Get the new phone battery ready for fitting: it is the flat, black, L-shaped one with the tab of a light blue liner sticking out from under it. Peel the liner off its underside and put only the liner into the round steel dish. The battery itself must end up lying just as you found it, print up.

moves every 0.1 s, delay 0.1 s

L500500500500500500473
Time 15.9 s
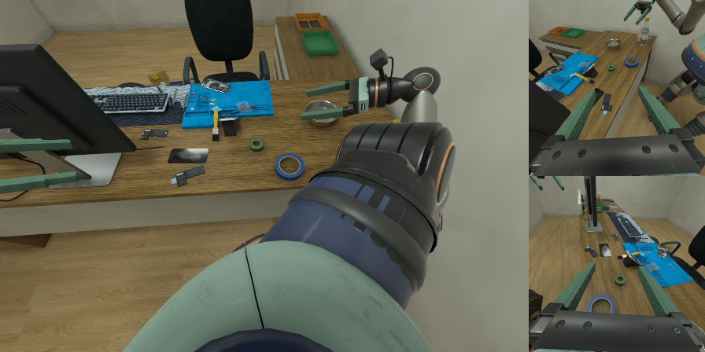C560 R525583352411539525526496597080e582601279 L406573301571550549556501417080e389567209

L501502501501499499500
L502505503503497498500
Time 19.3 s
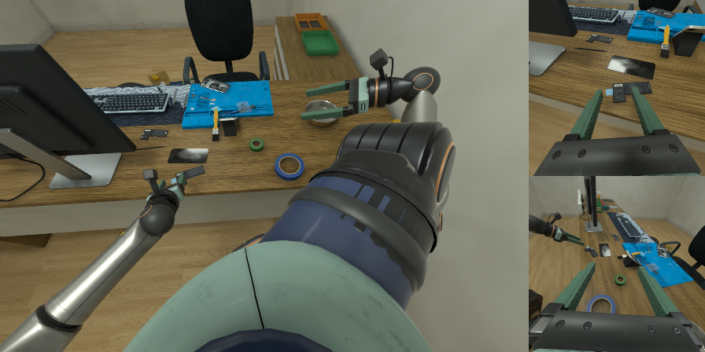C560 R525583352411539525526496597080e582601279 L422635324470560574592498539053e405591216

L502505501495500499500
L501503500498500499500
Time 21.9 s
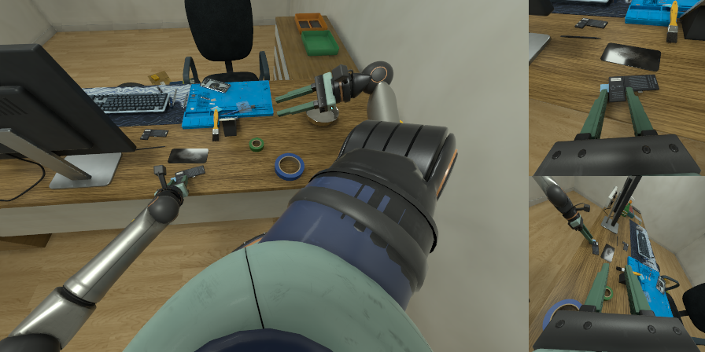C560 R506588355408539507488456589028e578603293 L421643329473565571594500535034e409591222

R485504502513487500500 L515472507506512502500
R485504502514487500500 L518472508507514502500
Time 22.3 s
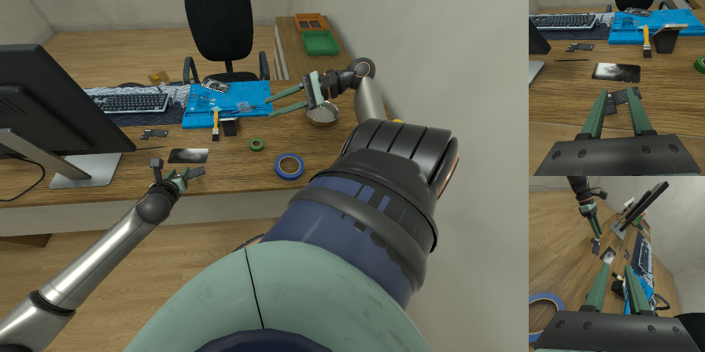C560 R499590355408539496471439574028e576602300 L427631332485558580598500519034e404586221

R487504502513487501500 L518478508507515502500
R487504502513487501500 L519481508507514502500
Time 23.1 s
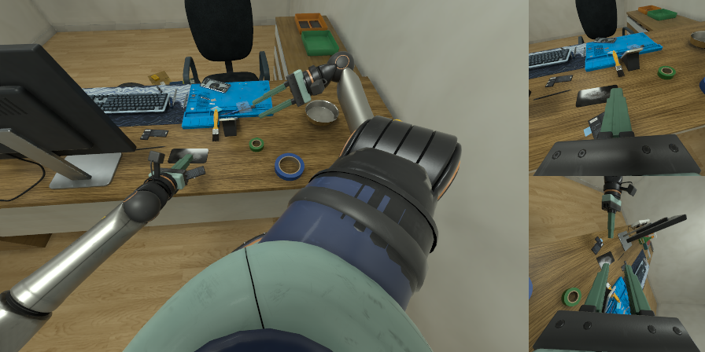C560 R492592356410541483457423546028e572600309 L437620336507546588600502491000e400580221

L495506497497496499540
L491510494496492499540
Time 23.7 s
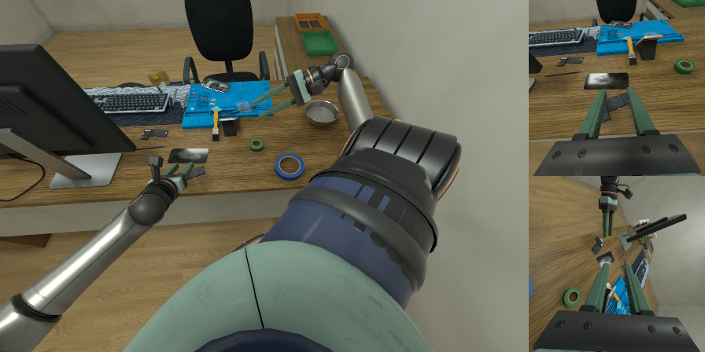C560 R492592356410541483457423547028e572600309 L430628332492555583599500510043e402583220

L484520487493485498500
L486521488494486499500
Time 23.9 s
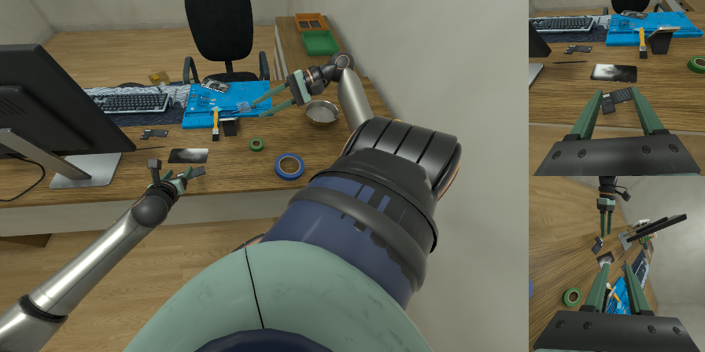C560 R492592356410541483457423547028e572600309 L427632329484559579598499521053e403585220

L487520490494488499500
L491515493496491499500
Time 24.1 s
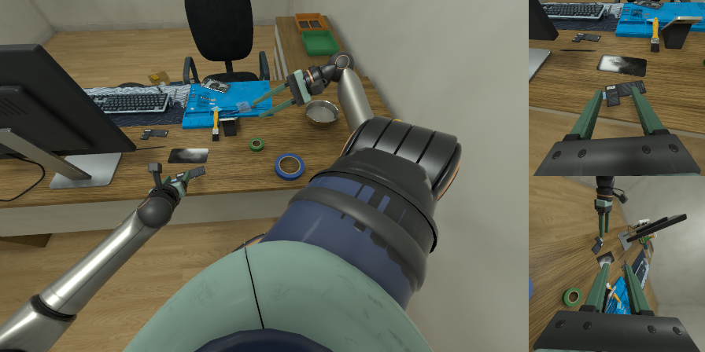C560 R492592356410541483457423547028e572600309 L424636327476563574595500531053e404587220

L495510496497495500500
L498505498
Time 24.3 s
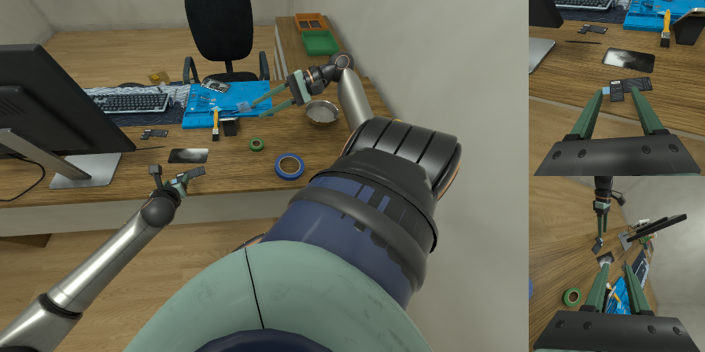C560 R492592356410541483457423547028e572600309 L422639325473565571593500536053e406589220

L499501499500499500500
hold
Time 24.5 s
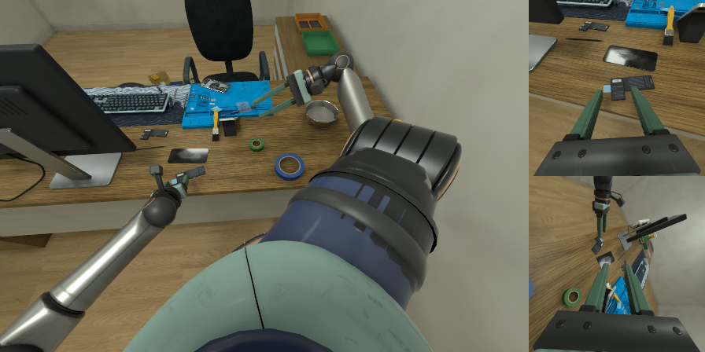C560 R492592356410541483457423547028e572600309 L422640325472566570593500537053e406589220

L500500500500500500500
L500501501500500500496
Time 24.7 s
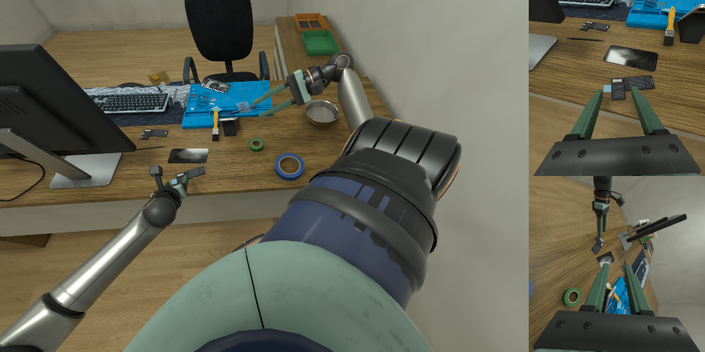C560 R492592356410541483457423547028e572600309 L422640325472565570593500538053e406589220

L500505503
L499511504
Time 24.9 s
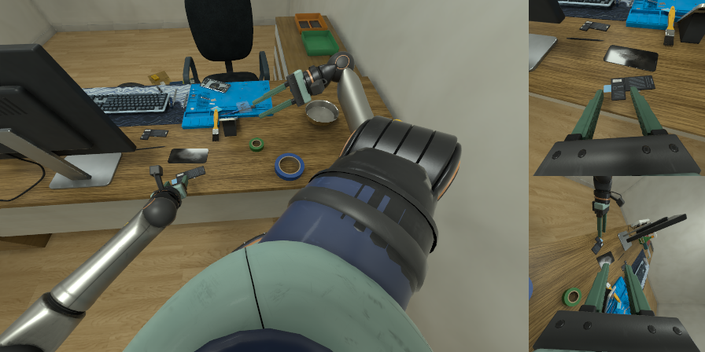C560 R492592356410541483457423547028e572600309 L422640325472565570593500538049e406589220

L498517505499500501500
L498520506
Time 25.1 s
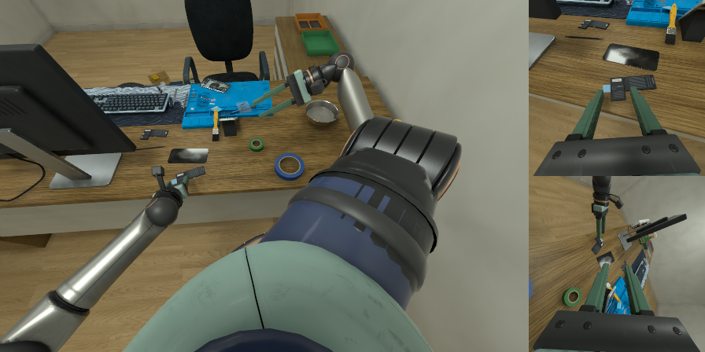C560 R492592356410541483457423547028e572600309 L421643326471565570593500538049e407590221

L499517505
L499512503
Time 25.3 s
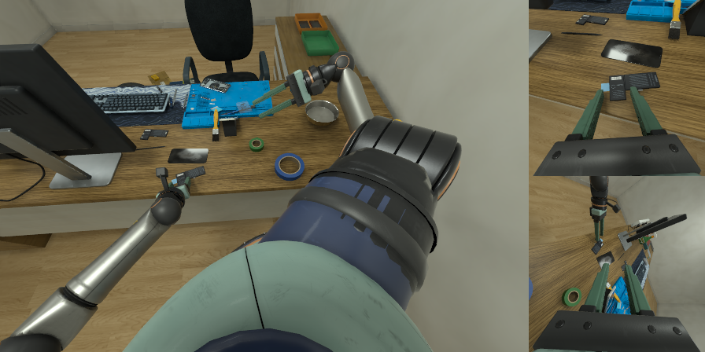C560 R492592356410541483457423547028e572600309 L421647328471566570593501538049e409591222

L500507501
L500504500
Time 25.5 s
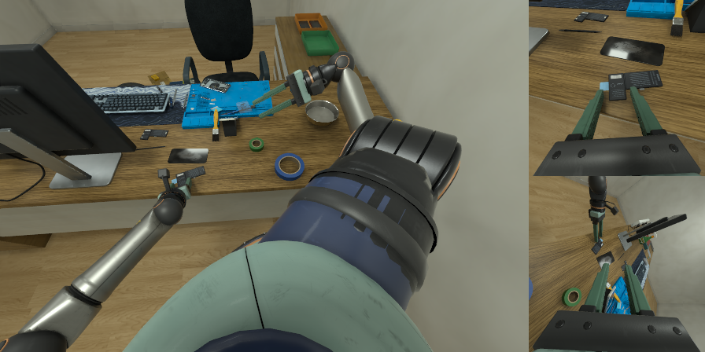C560 R492592356410541483457423547028e572600309 L421649328471566570593501537049e410592223

hold
hold
L500501500500500500495
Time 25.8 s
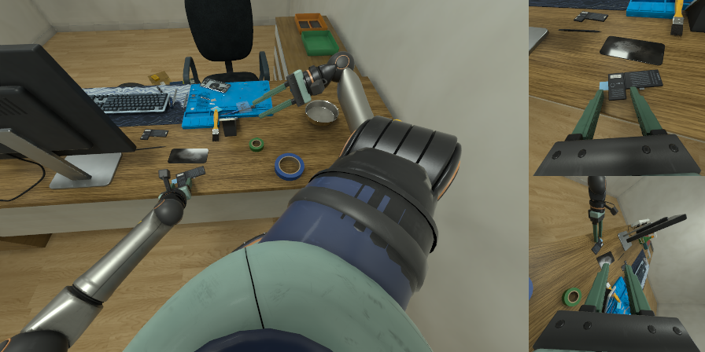C560 R492592356410541483457423547028e572600309 L421650328471565570593501537049e411592223

L500500500500500500460
L499500500500500500460
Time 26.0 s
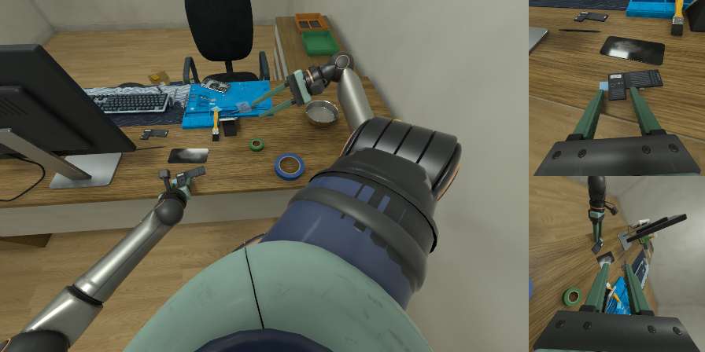C560 R492592356410541483457423547028e572600309 L421650328471565570593501537045e411592223

L499499500500500500464
hold
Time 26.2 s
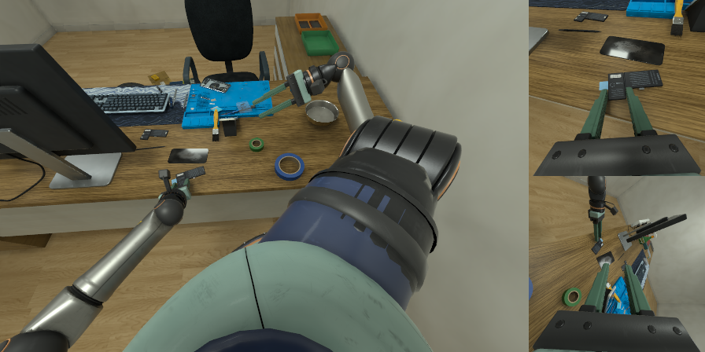C560 R492592356410541483457423547028e572600309 L421650328471565570593501537034e411592223

hold
L500500500
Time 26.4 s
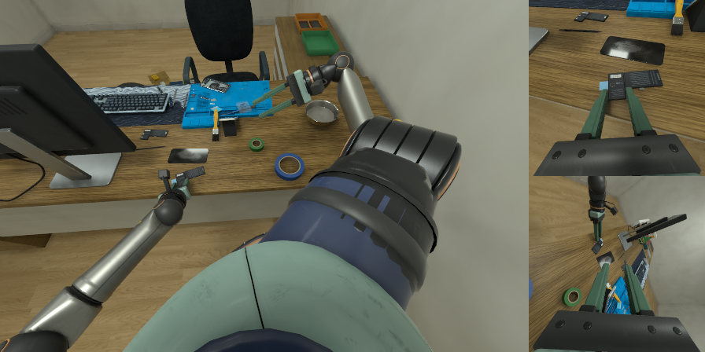C560 R492592356410541483457423547028e572600309 L421650328471565570593501537033e410592223

hold
L501498500
L501496500
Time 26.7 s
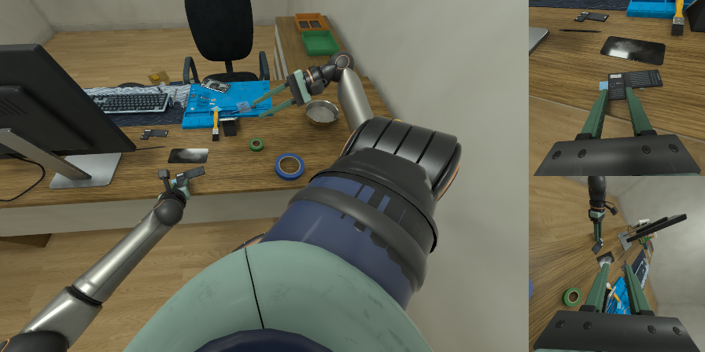C560 R492592356410541483457423547028e572600309 L420650328471565570593501538033e410592223

L500492500
L499488500
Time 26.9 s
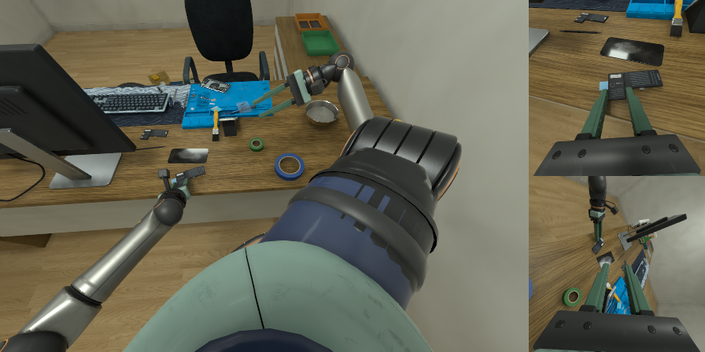C560 R492592356410541483457423547028e572600309 L421648328471565570593501538033e410592223

L500483501
L500482501
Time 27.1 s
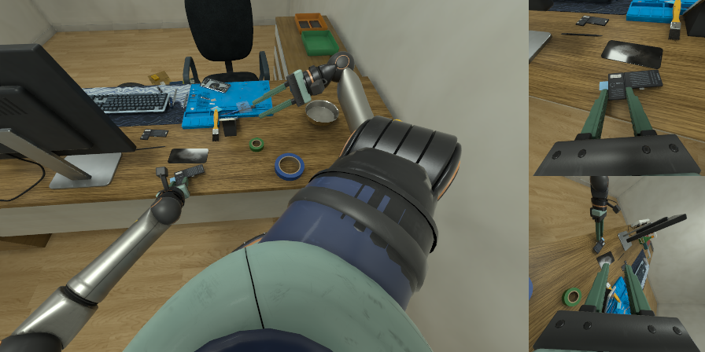C560 R492592356410541483457423547028e572600309 L421645328471565570593501537033e409591223

L500486500
L499491500
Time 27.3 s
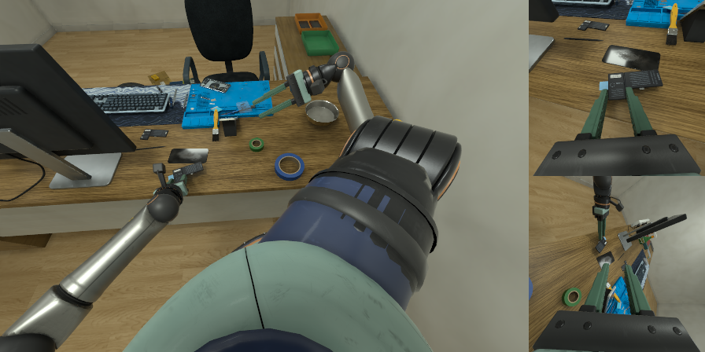C560 R492592356410541483457423547028e572600309 L421642328471565570593501538033e408589223

L500496500
hold
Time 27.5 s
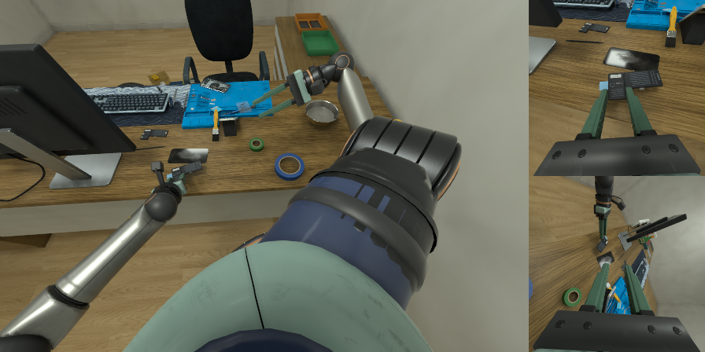C560 R492592356410541483457423547028e572600309 L421640328471565570593501537033e407589223

hold
R498500500501498501500 L503496501501503500500
R496501500503496501500 L507491503503506501500
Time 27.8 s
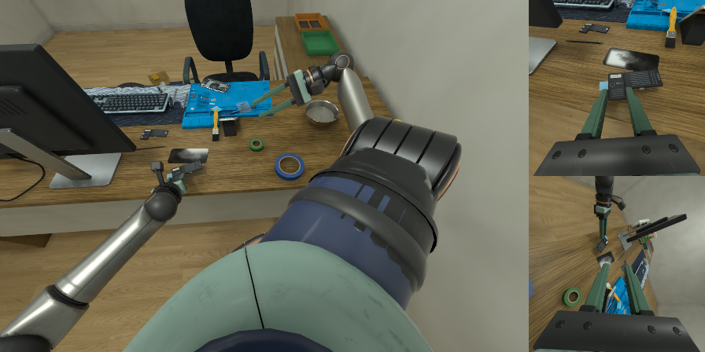C560 R492592356410541483457423547028e572600309 L421640328471565570593501538033e407589223

R494502500506493501500 L513484507506511501500
R492503500508491502500 L518480509508514502500
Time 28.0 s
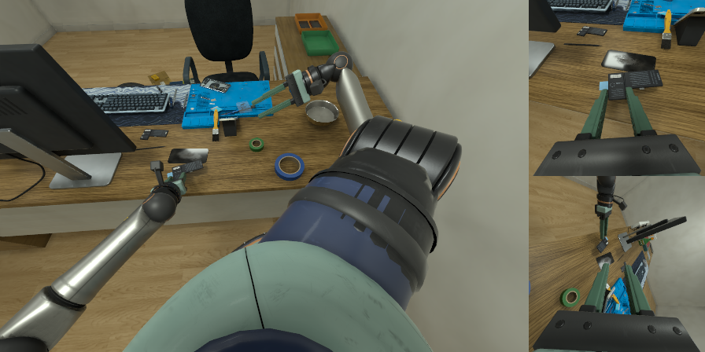C560 R491592356410540482456422544028e571600310 L422638329474564572594501533033e406588222

R490504500509489502500 L520477509509516502500
R490504501510488502500 L521478508509517502500
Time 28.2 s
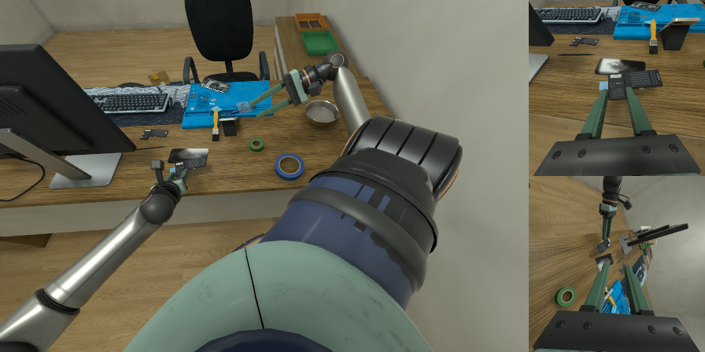C560 R490593356411540478454419536028e570600312 L426634331480559578597501524033e405587221

R491503502510488502500 L521480508509517502500
R491503501510489502500 L521482508509517503500
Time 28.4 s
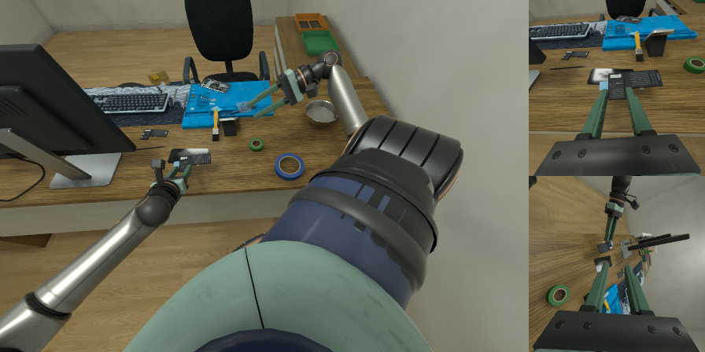C560 R487594356413541473453416526028e568599315 L430629333490554584599501511033e403585220

R491503501511489502500 L521483508509517503500
R492504501510488502500 L521485508509516502500
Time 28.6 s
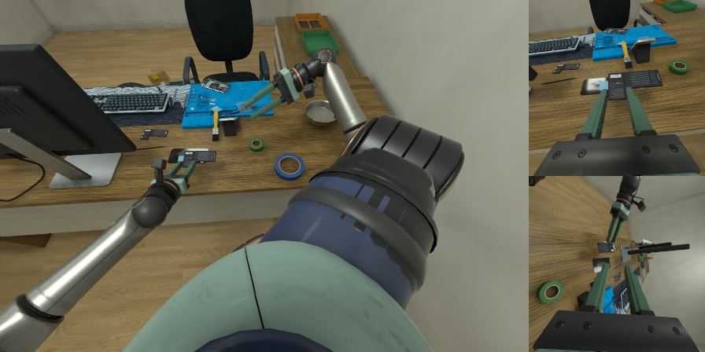C560 R485594357415541469452413515028e567598318 L435625334500548588600503499033e402584220

R492504502510488502500 L520487508509516502500
R491504502510488502500 L522489507509517502500
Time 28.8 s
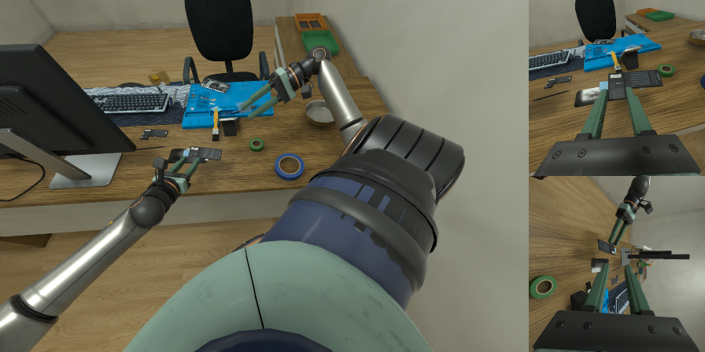C560 R483595357417543464453412504028e565597321 L439622336510542590599505487033e401582220

R491504502510488502500 L521490506509517502500
R491504501510488502500 L521490507509516502500
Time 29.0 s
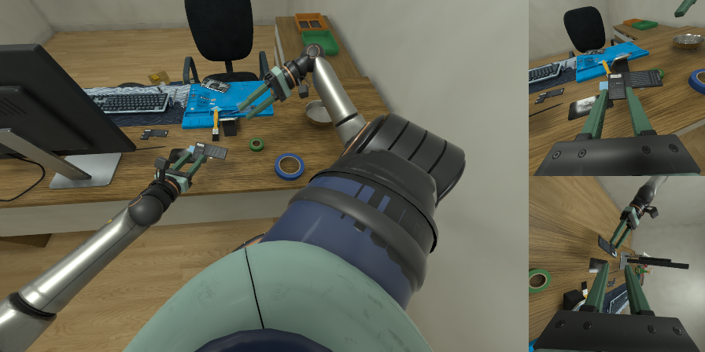C560 R481596357420544460455411493028e562595324 L444620338520537591597508475033e401581221

R490505501509489502500 L521491507509516502500
R490505500509489502500 L522491506509516502500
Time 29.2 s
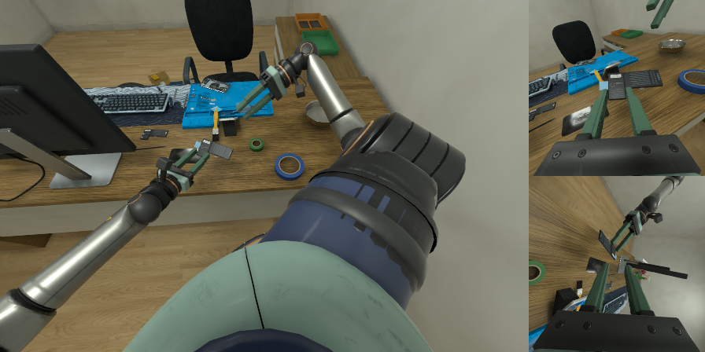C560 R479597357423546456457411482028e560594327 L448618339531531590593512464033e401581222

R489505500509488503500e490492512 L521491505509517502500
R488506499509488503500e492490512 L521491505509516503500
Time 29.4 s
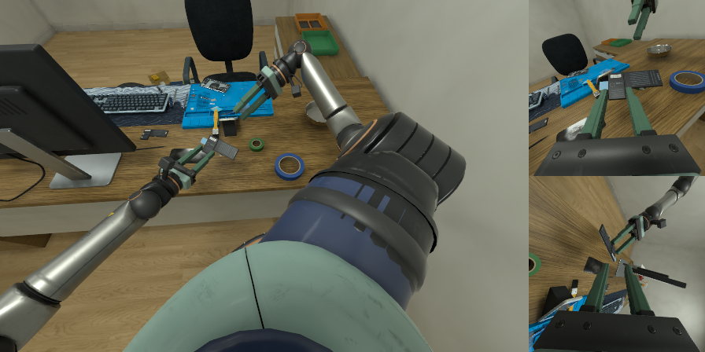C560 R477598357426548453461412473028e557593329 L453616341542525587587516454033e402581224

R488508499509488503500e489492510 L520491505508515502500
R487508498509488503500 L518491504508515502500
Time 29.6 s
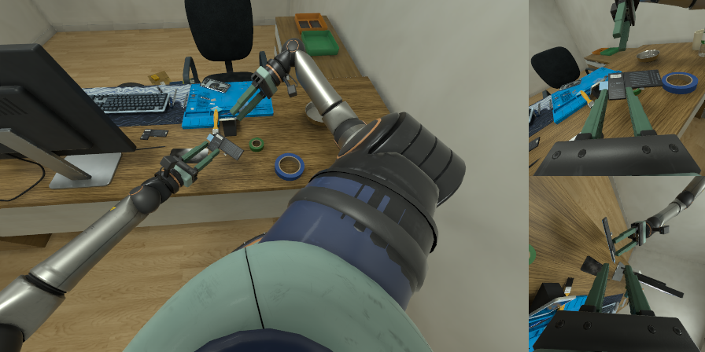C560 R474599357430550449466414463028e555591332 L458614342552521583581521445033e404580227

R487508497508489503500 L513494503506511502500
R487508497507490503500 L509496502504507501500
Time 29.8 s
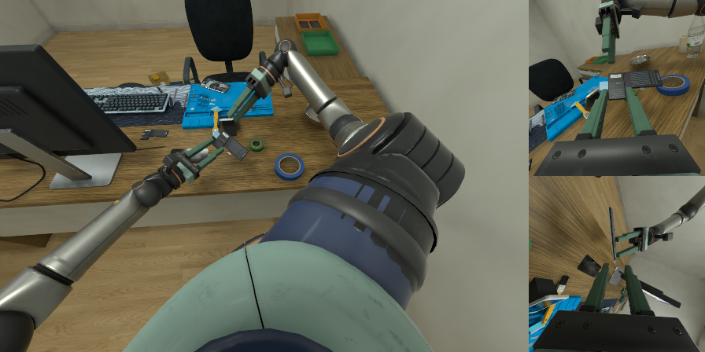C560 R471601357433551446471416455028e552590334 L462612343561517578574526437033e406580231

R490506497505492502500
R494503498503495501500e497497504
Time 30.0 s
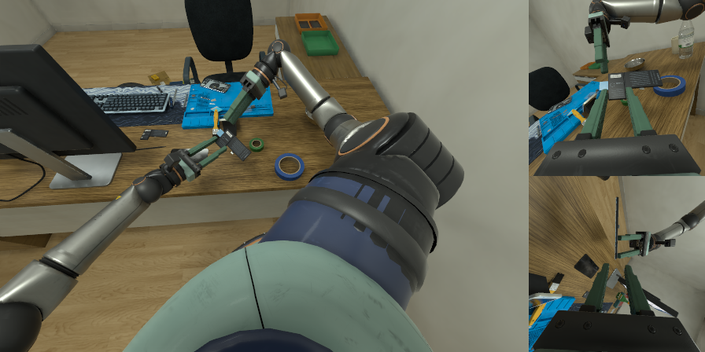C560 R469603356436553444477418448028e548590335 L464611343565515575570528434033e408580233

R498501499e502497503
hold
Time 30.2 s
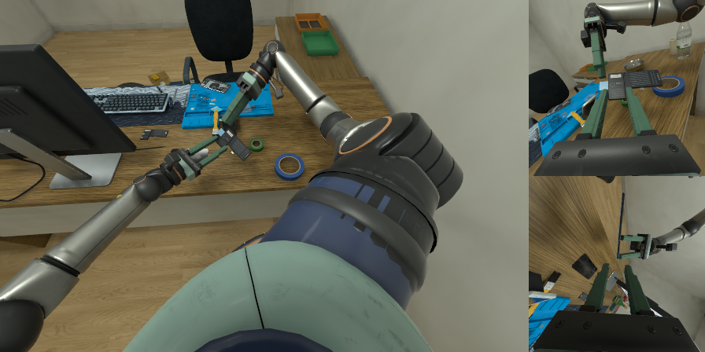C560 R467604355438554442480419445028e547589336 L464611343565515574569529434033e408579233

R500500501
hold
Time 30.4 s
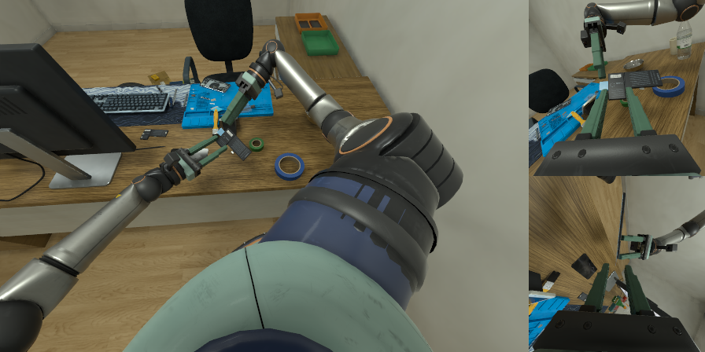C560 R467604355438554442480419445028e547589336 L464611343565515574569528434033e408579233

R499501500
R497503496
R494506493
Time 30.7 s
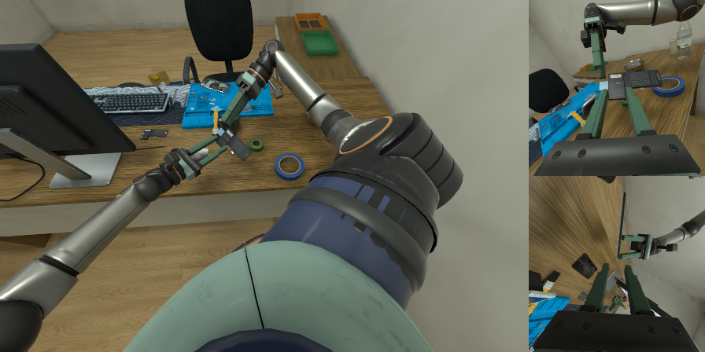C560 R467604355438554442480419445028e547589336 L464611343565515574569528434033e408579233

R491509491
R490510490
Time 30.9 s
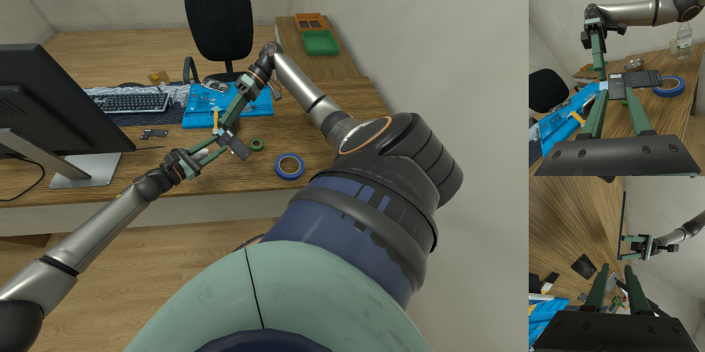C560 R466605354438554443480419445028e547590335 L464611343565515574569528434033e408579233

R491508491500500501500
R494505495
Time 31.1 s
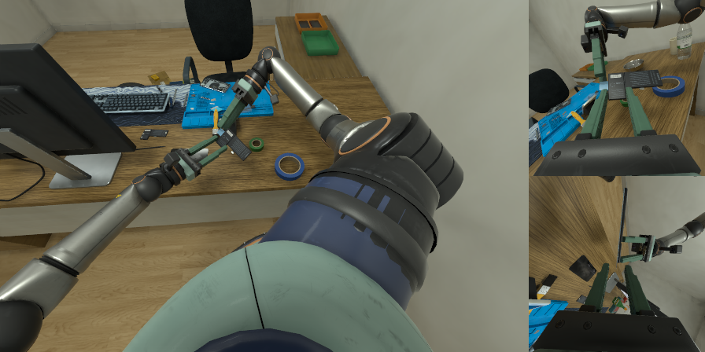C560 R464607352438554443480419445028e546591334 L464611343565515574569528434033e408579233

R498503498
hold
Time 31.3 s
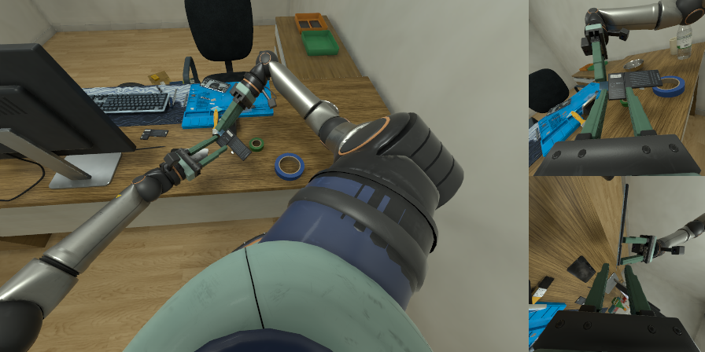C560 R462608351438553443481419445028e546592334 L464611343565515574569528434033e408579233

hold
R500499500500500500471
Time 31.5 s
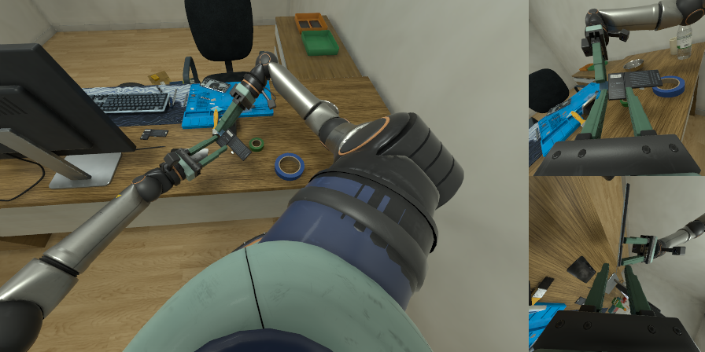C560 R462609350438553443481419445028e546592334 L464611343565515574569528434033e408579233

hold
R500500500
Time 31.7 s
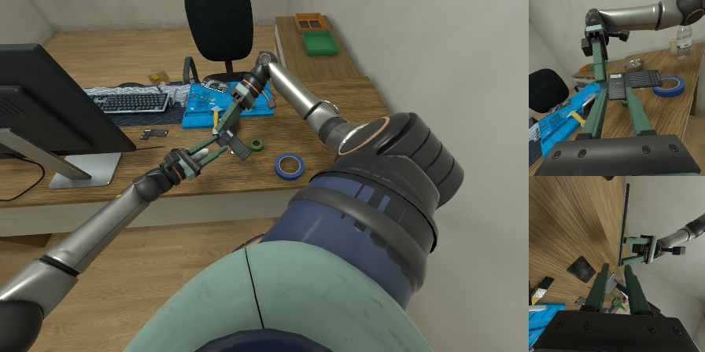C560 R462609350438553443481419445023e546592334 L464611343565515574569528434033e408579233

hold
hold
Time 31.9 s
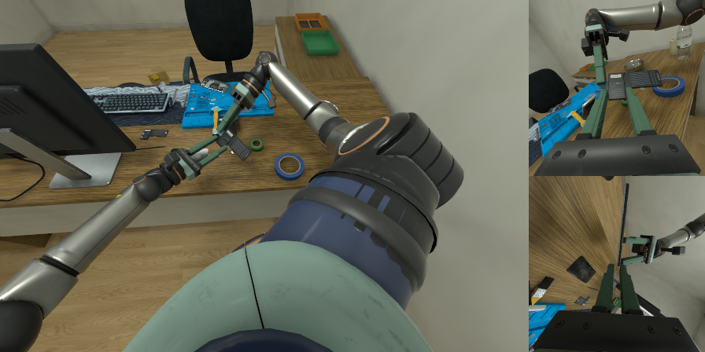C560 R462608350438553443481419445005e546592334 L464611343565515574569528434033e408579233

hold
hold
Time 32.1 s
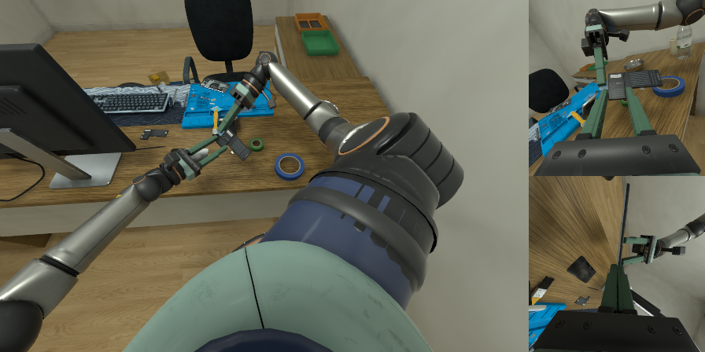C560 R462609350438553443481419445000e546592334 L464611343565515574569528434033e408579233

hold
R500500500497502497500
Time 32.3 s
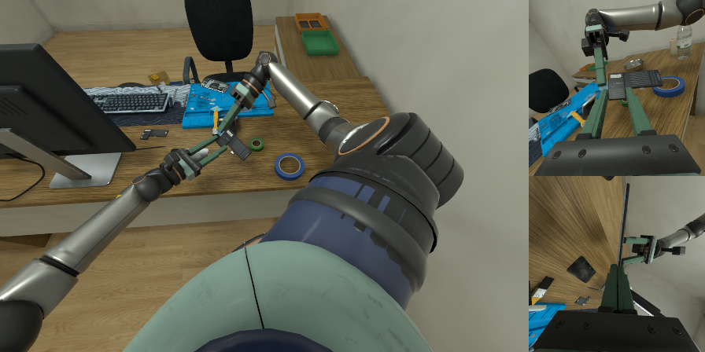C560 R462609350438553443481419445000e546592334 L464611343565515574569528434033e408579233

R500501500494505495500
R500501500490507493500
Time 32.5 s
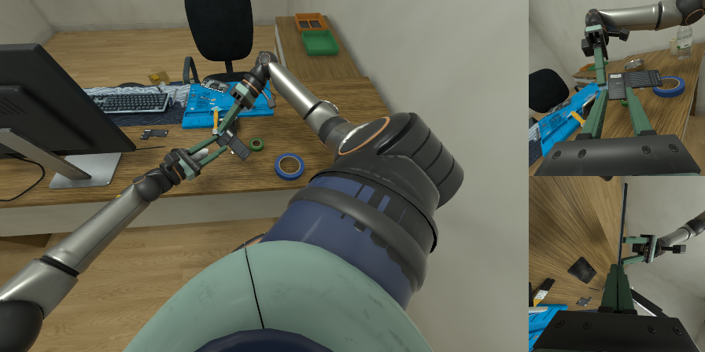C560 R462609350438553442477418448000e546592334 L464611343565515575569528434033e408579233

R500501501488509492500
R500501501488509491500
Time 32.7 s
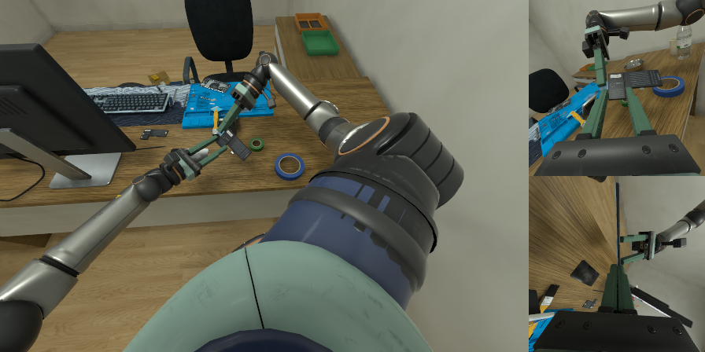C560 R462609351438552442470415456000e546592334 L464611343565515575569528434033e408579233

R501501501487509490500
R501501500487509490500
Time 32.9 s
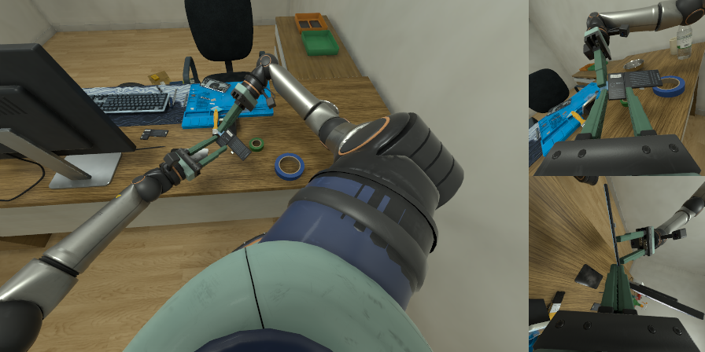C560 R462609351437551441462414466000e546592334 L464611343565515575569528434033e408579233

R501502500488510491500
R501502500488510491500
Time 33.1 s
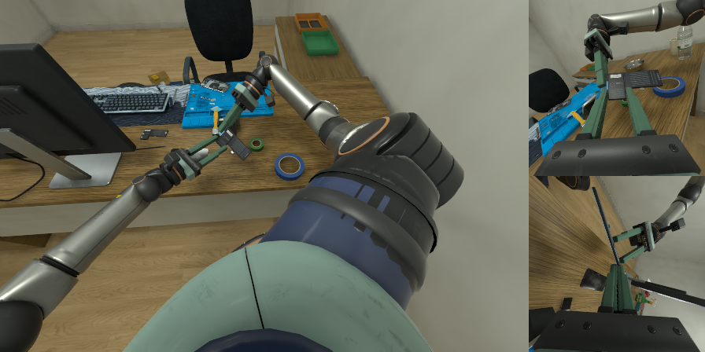C560 R463610351437550441453414478000e546592334 L464611343565515575570528434033e408579233

R501501501487509491500
R501501500487509491500
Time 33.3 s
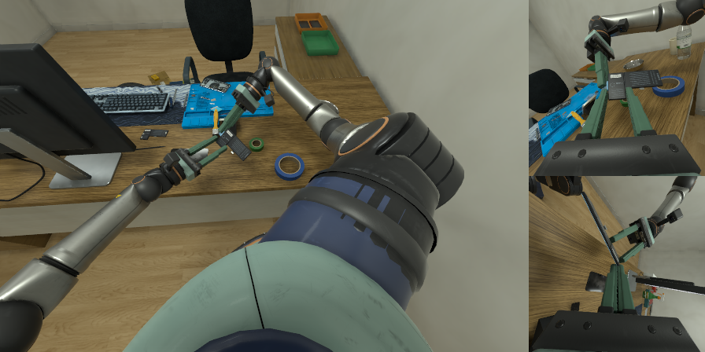C560 R463610351436549441446416489000e547592333 L464611343565515574569528434033e408579233

R501501500487509491500
R501501500488509491500
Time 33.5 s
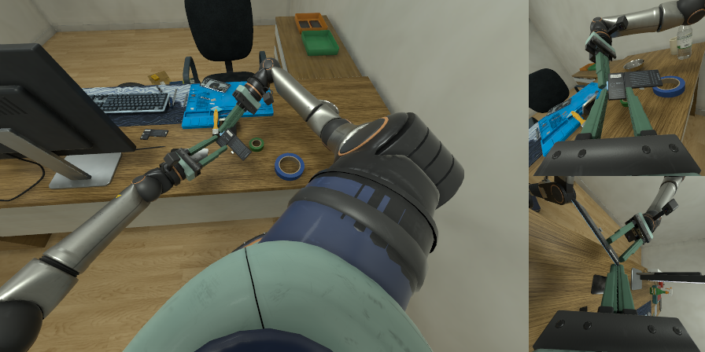C560 R463610351435547441441420501000e547592333 L464611343565515575569528434033e408579233

R501502500487509490500
R501501500487509490500
